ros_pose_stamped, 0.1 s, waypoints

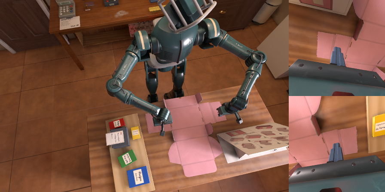R 496 -185 973, 2 4 -100, -6 -100 -4, 0. L 520 209 972, 0 -5 -100, -6 -100 5, 0. Base. Camera 699 -326 1984, -39 7 -92, 22 98 -2
right_pose: {position: {x: 0.4959, y: -0.1848, z: 0.9734}, orientation: {x: -0.999, y: 0.029, z: -0.009, w: 0.020}}
right_gripper: {position: 0.0000}
left_pose: {position: {x: 0.5203, y: 0.2092, z: 0.9725}, orientation: {x: 0.999, y: -0.032, z: 0.002, w: 0.023}}
left_gripper: {position: 0.0000}
base: {forward: 0.0000, left: 0.0000, turn_left: 0.000}

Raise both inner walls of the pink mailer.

right_pose: {position: {x: 0.4440, y: -0.2674, z: 0.9373}, orientation: {x: -0.999, y: 0.029, z: -0.006, w: 0.031}}
left_pose: {position: {x: 0.4804, y: 0.2975, z: 0.9368}, orientation: {x: 0.999, y: -0.033, z: -0.001, w: 0.035}}
base: {forward: 0.0001, left: 0.0005, turn_left: 0.000}
